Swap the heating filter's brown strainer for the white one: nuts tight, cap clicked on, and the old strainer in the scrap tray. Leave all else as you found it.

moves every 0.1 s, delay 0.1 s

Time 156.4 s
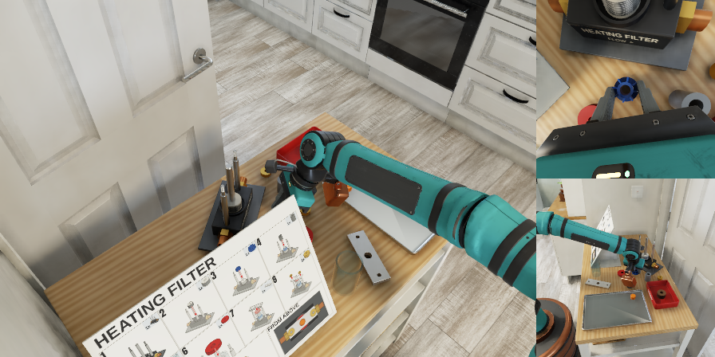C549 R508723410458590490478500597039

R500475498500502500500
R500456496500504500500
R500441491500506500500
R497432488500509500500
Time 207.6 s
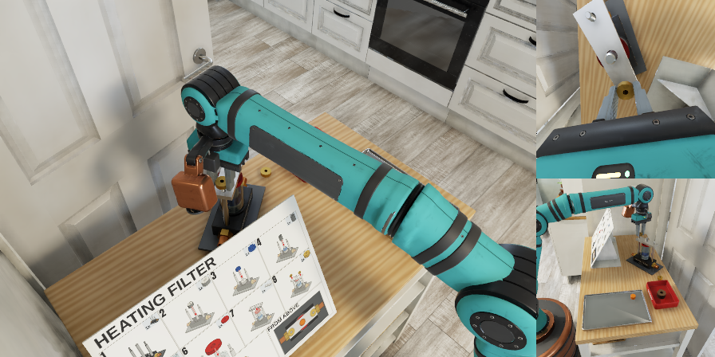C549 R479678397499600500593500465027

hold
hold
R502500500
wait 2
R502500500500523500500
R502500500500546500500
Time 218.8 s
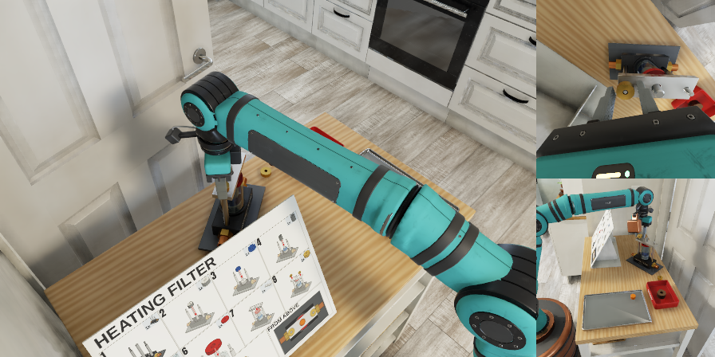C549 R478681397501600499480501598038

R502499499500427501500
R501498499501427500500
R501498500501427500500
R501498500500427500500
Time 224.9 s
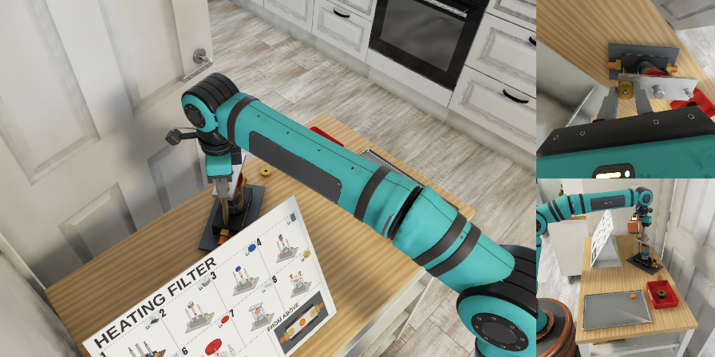C549 R478681397500600500498500600027

R502498500500528500511
hold
hold
R501499499
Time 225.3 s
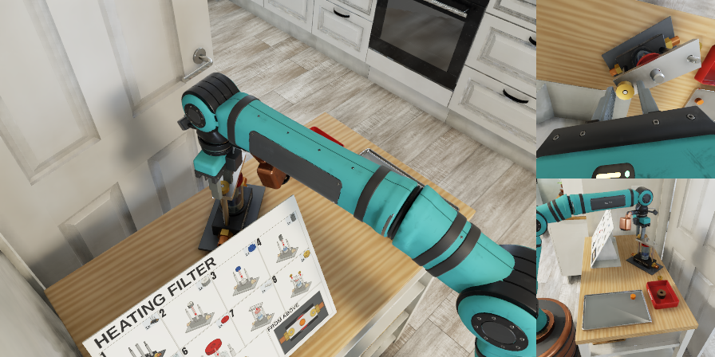C549 R479681397500600500540500591038

R501499499500495500500
R501499499500477500500
R501498499500455500500
R501498499500437500500
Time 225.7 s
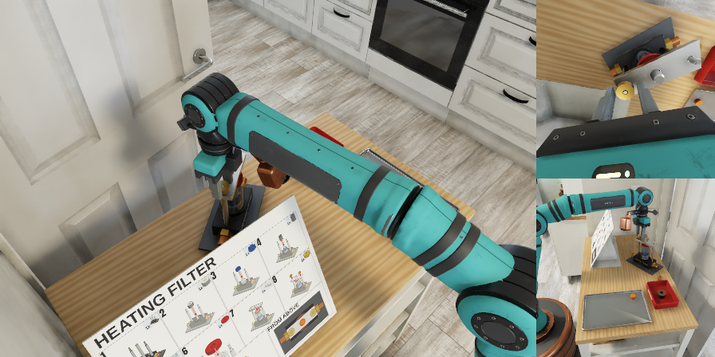C549 R479681397500600500535500594038

R501498500500430500500
R502499500500428500500
R502499500500427500500
R502499499500427500500
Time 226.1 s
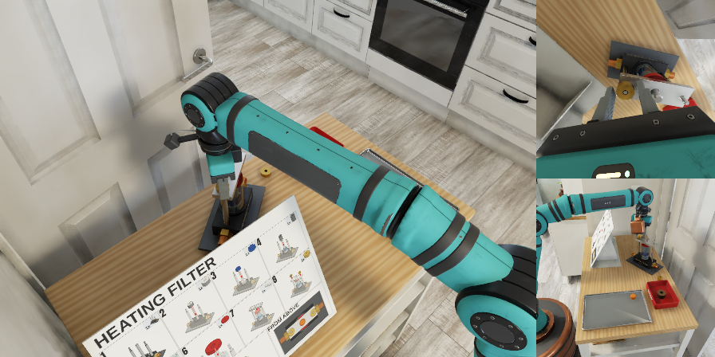C549 R478681397500600500464500593038

R501498499500427500500
R501498499500427501500
R501498499500427501500
R502498500500427501500
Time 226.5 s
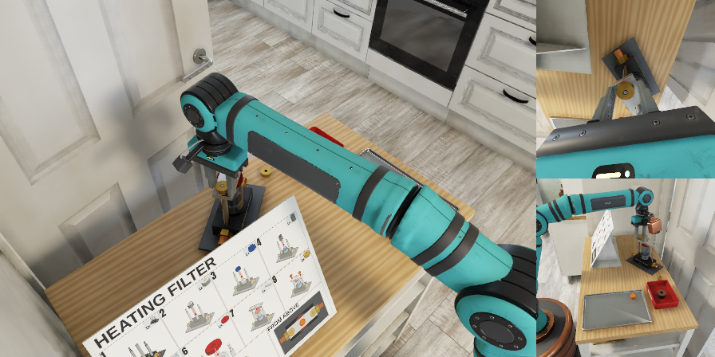C549 R478681397501600500407501538038

R502498500500427501500
R502499500500428500500
R501499499500428501500
R501499499500428501500
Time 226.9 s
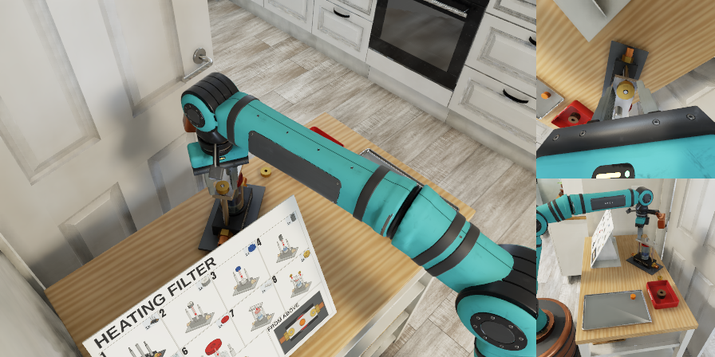C549 R479681397500600500409500458038

R501498499500427501500
R502498500500427500500
R502498500500427500500
R502499500500427500500
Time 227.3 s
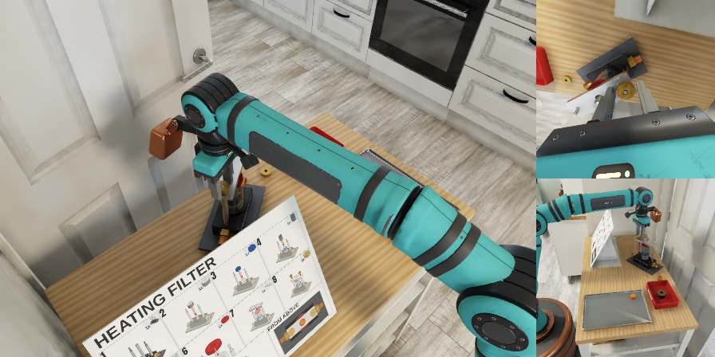C549 R478681396500600500468500405038

R501499500499427500500
R501499499499427500500
R501498499499427500500
R501498499499428500500
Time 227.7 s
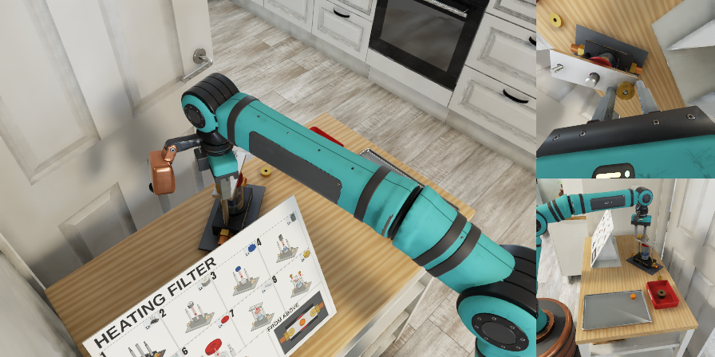C549 R478681397500600500547500412038

R502498500500428500500
R502499500500428500500
R502499500500427500500
R501498499500437500500
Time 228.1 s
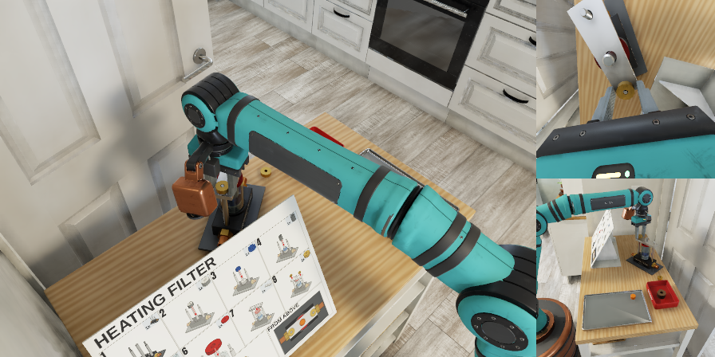C549 R479681397500600500596500474038

R501498499500453500500
R501499499500473500500
R501499500500487500500
hold
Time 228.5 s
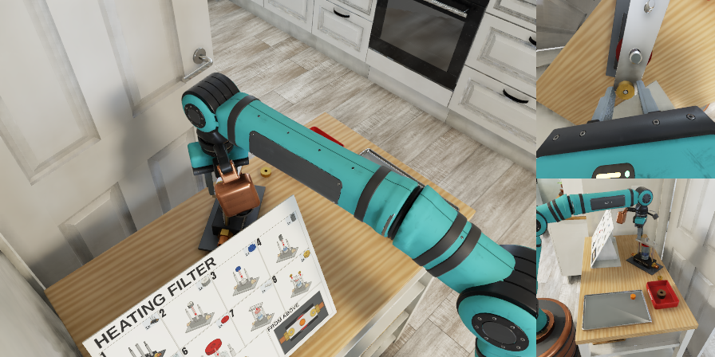C549 R479681396500600500594500533038

hold
hold
R502498499500500500462
hold
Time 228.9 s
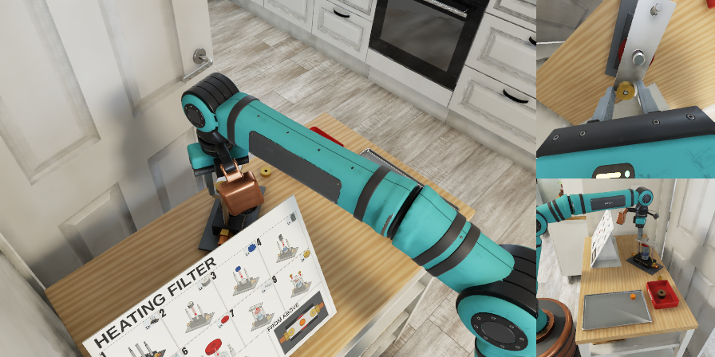C549 R478681397500600500593500537038

hold
hold
hold
R502498499500514500500
R502498499500536500500
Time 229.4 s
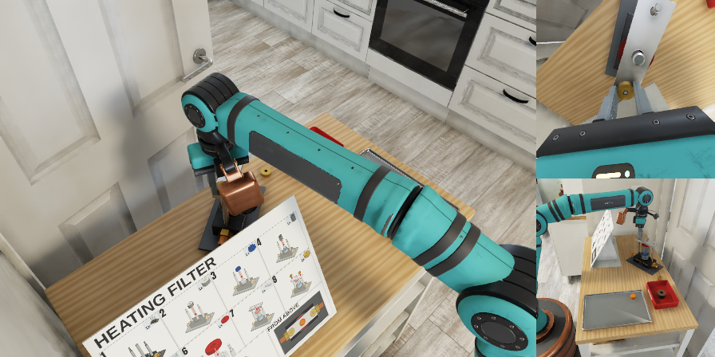C549 R478681397500600500593500537027

R502498499500556500500
R502498499500568500500
R502498499500571500500
R501498499500572500500
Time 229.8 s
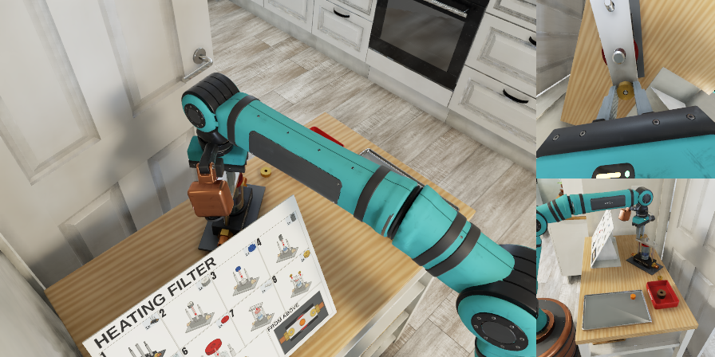C549 R478681397500600500598500479027

R501498499500572500500
R501498499500573500500
R501498499500572500500
R501498500500572500500
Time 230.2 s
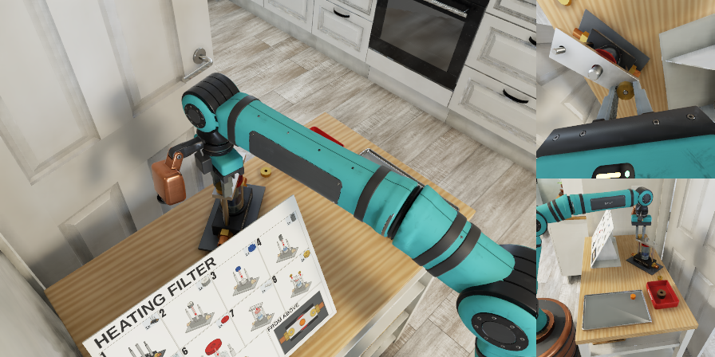C549 R479681397500600500552500415027

R501498500500572500500
R501498500500572500500
R501498500500572500500
R501498500500572500500
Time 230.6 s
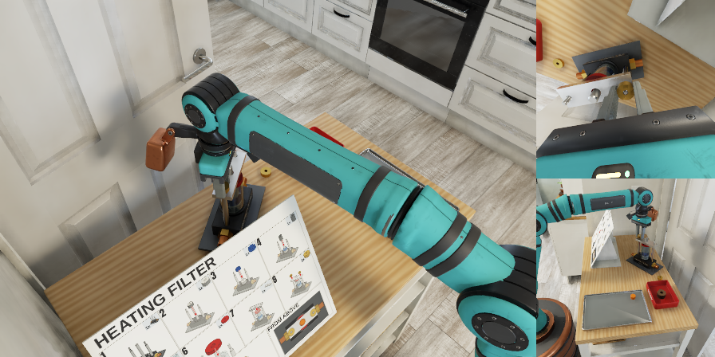C549 R479681397500600500475500403027

R501498500500572500500
R501498500500572500500
R501498500500572500500
R501498500500572500500
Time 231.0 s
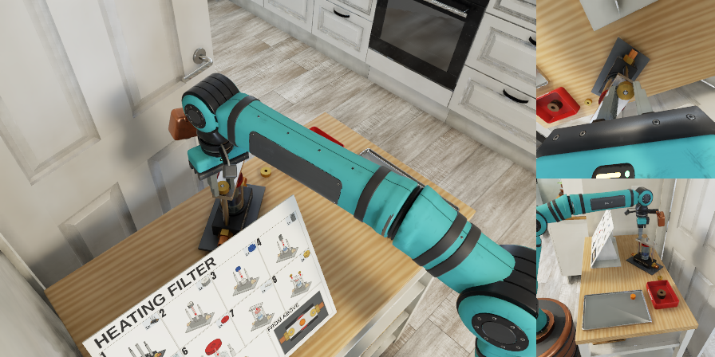C549 R479681396500600500413500451027

R501498500500572500500
R501498500500572500500
R502498500500572500500
R502498500500572500500
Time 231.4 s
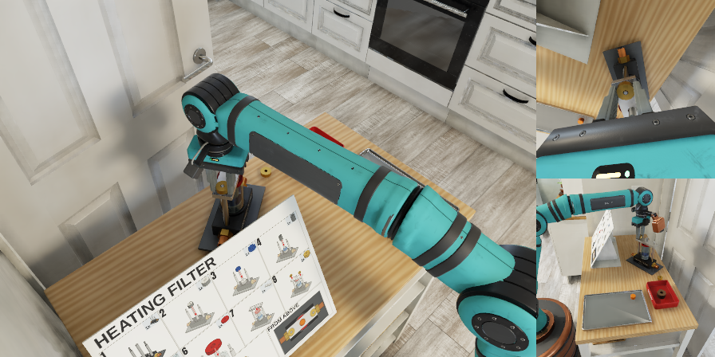C549 R478681396500600500404500529027

R502498500500571500500
R502498500500571499500
R502498500500572499500
R502498500500572500500
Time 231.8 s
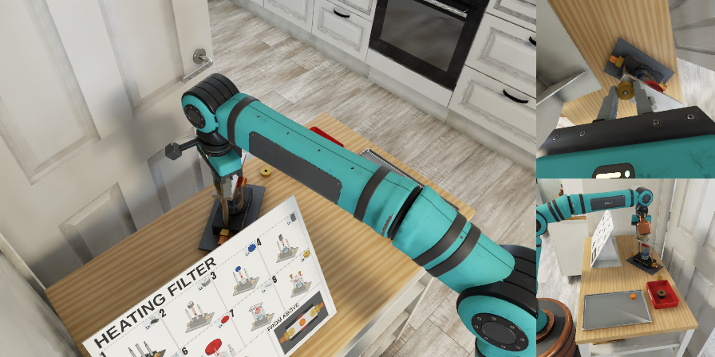C549 R478681397500600500454500589027

R502498500500572500500
R502498500500563500500
R502498499500543500500
R502498499500522500511
